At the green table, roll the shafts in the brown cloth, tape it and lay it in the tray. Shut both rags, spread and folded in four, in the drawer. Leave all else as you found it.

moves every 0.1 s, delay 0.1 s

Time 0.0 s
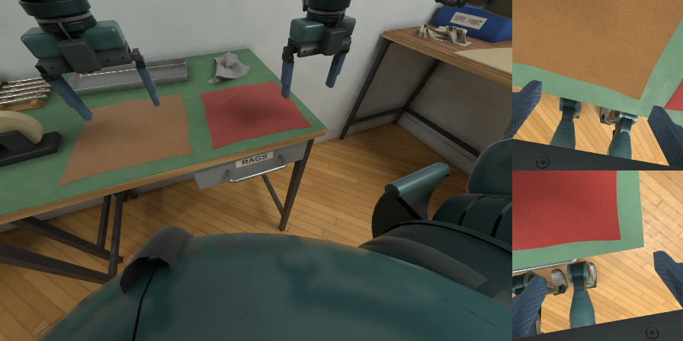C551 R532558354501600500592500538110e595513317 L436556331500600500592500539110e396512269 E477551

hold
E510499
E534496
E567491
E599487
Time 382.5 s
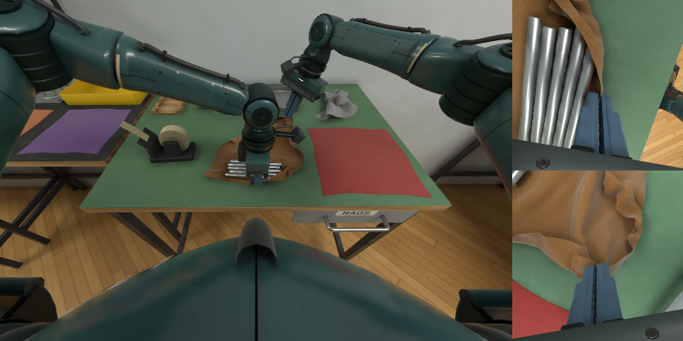C550 R526585376473596501428479566001e579532311 L502602325500600499493499400001e433519312 E500550

L500495504497500500500
L500495504497500500500
L500495504497500501500
L501495504497500501500
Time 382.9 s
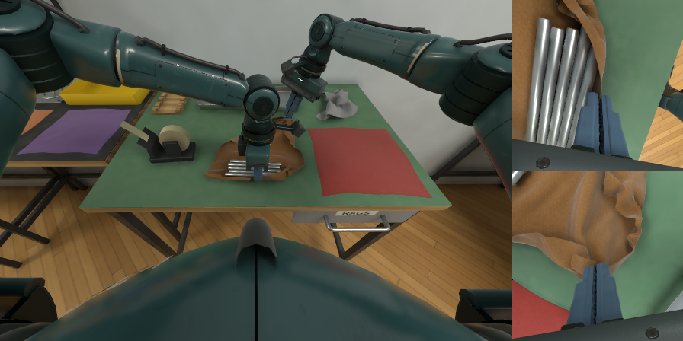C550 R526585376473596501428479566001e579532311 L502600327500600495493495400001e433519312 E500550

L501496504497500500500
L500496504
L499496504497500500500
L500495505496500500500
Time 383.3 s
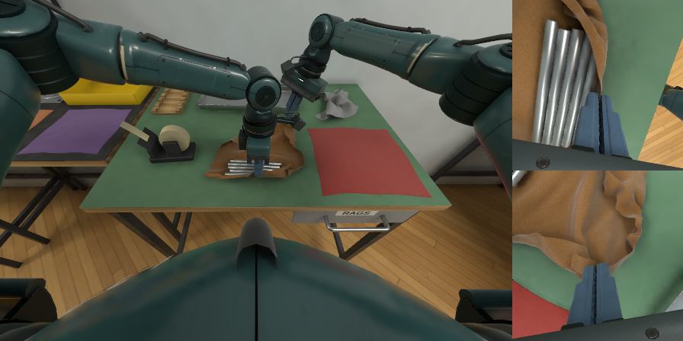C550 R526585376473596501428479566001e579532311 L502598328499600492493492401001e434520312 E500550

L500496505496500500500
L500496505497500500500
L500496505497500500500
L500497505497500500500
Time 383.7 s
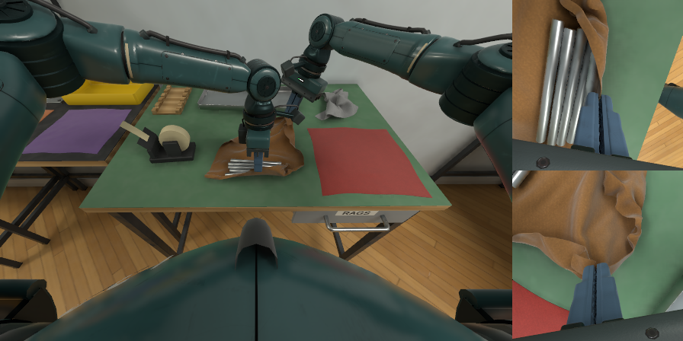C550 R526585376473596501428479566001e579532311 L502596331499599486494486401001e435521313 E500550

L500497505497500500500
L500497505496500501500
L500497504496500501500
L501497503
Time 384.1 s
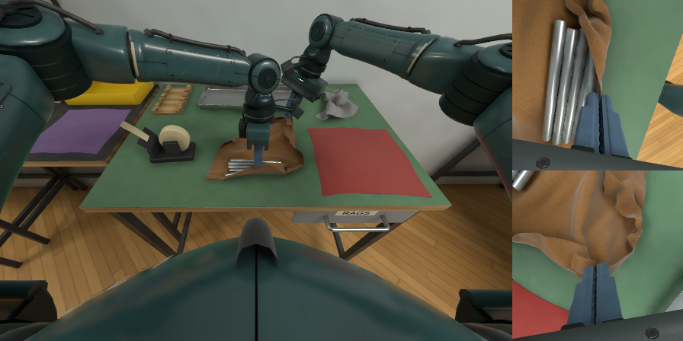C550 R526585376473596501428479566001e579532311 L502595333498598481494481402001e436523313 E500550

L500498502
hold
hold
L500500501499500500500
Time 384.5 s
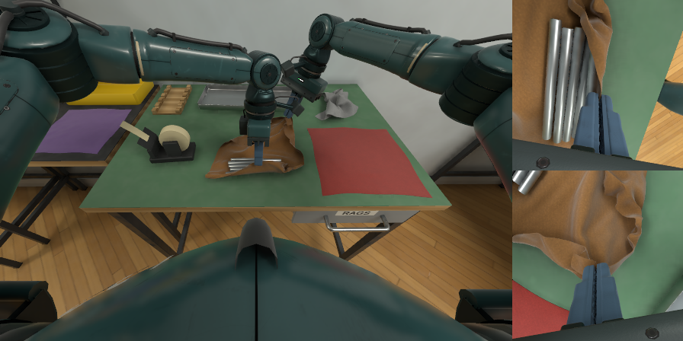C550 R526585376473596501428479566001e579532311 L502595334498598480494480402001e437523313 E500550

hold
hold
hold
hold
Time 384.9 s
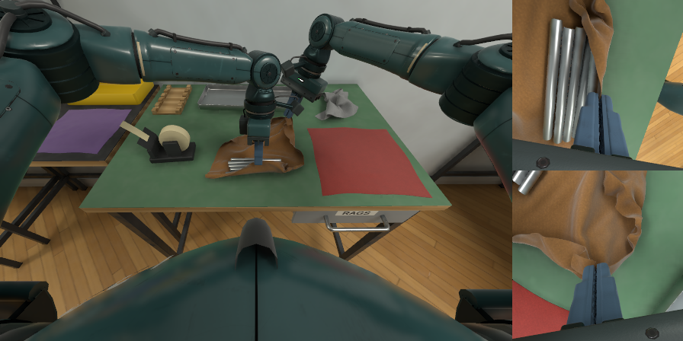C550 R526585376473596501428479566001e579532311 L502595334498598479494479402001e437523314 E500550

hold
hold
hold
L500499501
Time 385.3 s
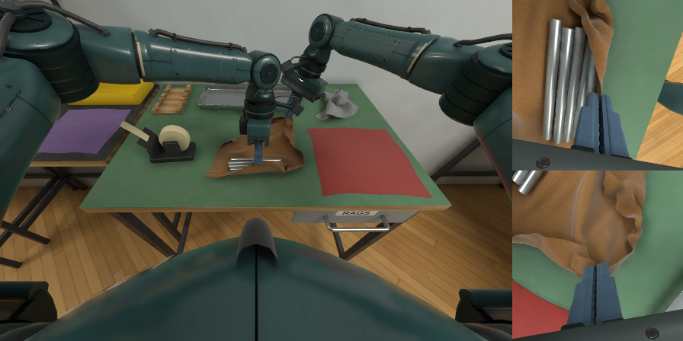C550 R526585376473596501428479566001e579532311 L502595334498598479494479402001e437523314 E500550

L500499502500499500500
L499500504
L498501506500499500500e500498499
L498501508500498500500
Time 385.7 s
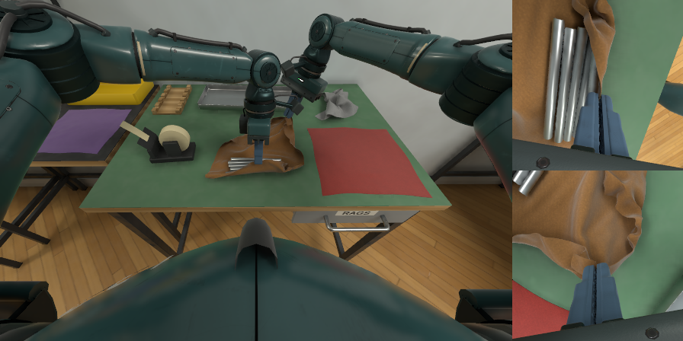C550 R526585376473596501428479566001e579532311 L501595335499598479495479402001e437523314 E500550

L498500508
L498501507500499500500
L498502507501498500500
L498504507
